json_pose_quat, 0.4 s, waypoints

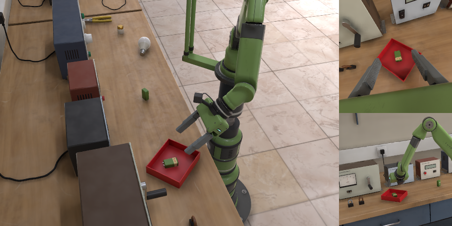R 451 5 958, 52 -52 -68, -71 -71 0, 80. Camera 1085 308 1712, -64 -36 -68, -50 87 1
{"arm": {"position": [0.451, 0.005, 0.958], "rotation": [0.154, 0.846, -0.351, 0.370], "gripper": 0.080}}

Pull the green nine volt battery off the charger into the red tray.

{"done": true}
